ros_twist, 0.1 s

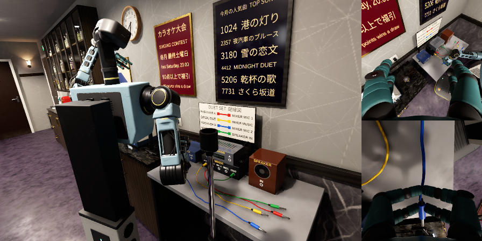R 317 -142 60, 16 20 -97, -81 59 -1, 0, tips 19 -5 108, 19 7 108, -19 11 107, -19 -11 107. L 467 267 696, 33 -68 -66, -90 -43 0, 112, tips 19 66 131, 19 -66 131, -19 -66 131, -19 66 131. Base. Camera -527 -589 651, 86 43 -28, 42 -90 -8

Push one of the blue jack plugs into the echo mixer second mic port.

right_twist: {linear: {x: 0.044, y: -0.167, z: 0.038}, angular: {x: 0.35, y: -0.04, z: -1.38}}
right_gripper: {position: 0.000}
right_thumb: {thumb_x: 0.000, thumb_y: 0.000, thumb_z: 0.000}
right_index: {index_x: 0.000, index_y: 0.000, index_z: 0.000}
right_middle: {middle_x: 0.000, middle_y: 0.000, middle_z: 0.000}
right_ring: {ring_x: 0.000, ring_y: 0.000, ring_z: 0.000}
left_twist: {linear: {x: -0.001, y: -0.004, z: 0.001}, angular: {x: 0.00, y: 0.00, z: 0.00}}
left_gripper: {position: 0.112}
left_thumb: {thumb_x: 0.000, thumb_y: 0.000, thumb_z: 0.000}
left_index: {index_x: 0.000, index_y: 0.000, index_z: 0.000}
left_middle: {middle_x: 0.000, middle_y: 0.000, middle_z: 0.000}
left_ring: {ring_x: 0.000, ring_y: 0.000, ring_z: 0.000}
cmd_vel: {linear: {x: 0.000, y: 0.000}, angular: {z: 0.00}}
